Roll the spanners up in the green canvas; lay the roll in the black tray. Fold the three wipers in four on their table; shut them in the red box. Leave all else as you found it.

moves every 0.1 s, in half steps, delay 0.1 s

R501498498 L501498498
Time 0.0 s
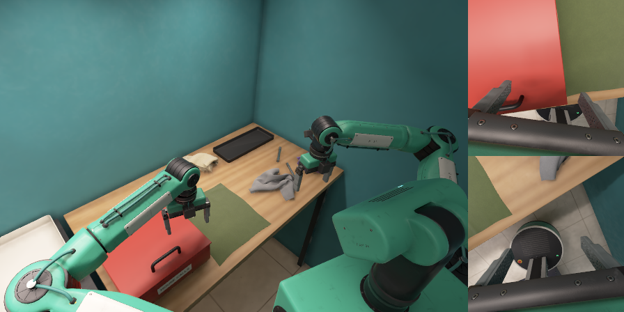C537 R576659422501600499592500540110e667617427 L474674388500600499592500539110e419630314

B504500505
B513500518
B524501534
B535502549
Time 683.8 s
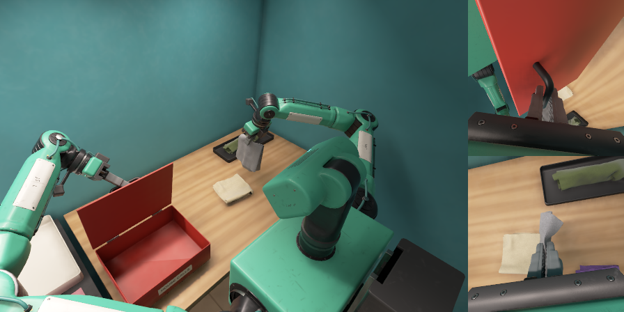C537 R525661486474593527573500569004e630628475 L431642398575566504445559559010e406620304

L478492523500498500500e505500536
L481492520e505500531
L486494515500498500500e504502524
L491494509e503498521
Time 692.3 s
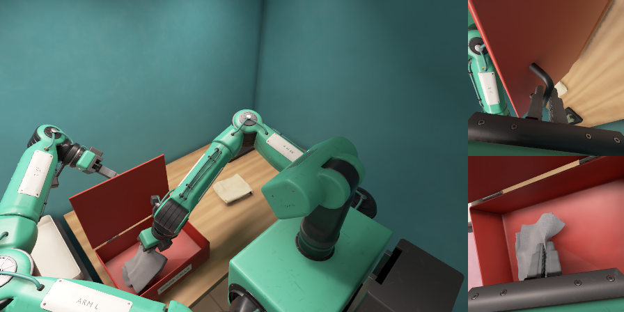C537 R445693380458590512571524567004e520617446 L425642405575566504445559559010e407619313

R525526521504500495500
R524524519504500495500
R521520517504500495500
R516514512504500497500
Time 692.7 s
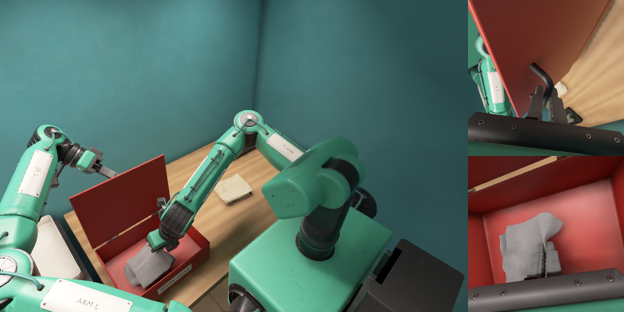C537 R450699385462591515571519567004e521619448 L425642405575566504445559559010e407619313

R513508509503500499500
hold
hold
hold
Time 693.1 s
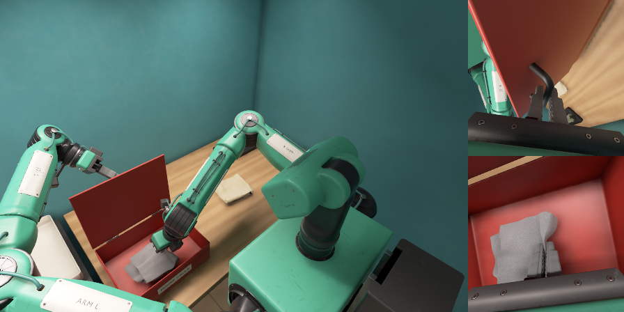C537 R451701386462591516572517568004e522619449 L425642405575566504445559559010e407619313

R504498502501500498510
R505498503501500498518
R507496504
R509494504503500499500
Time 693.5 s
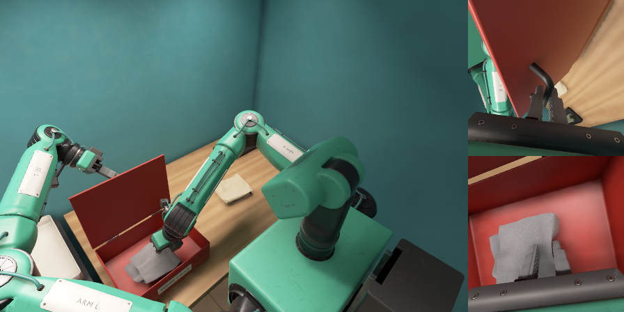C537 R452701387463592517572516568022e522619449 L425642405575566504445559559010e407619313

R513486506504500497500
R518474509504500497505
R524458514502500496500e521470508
R528446516503500495500
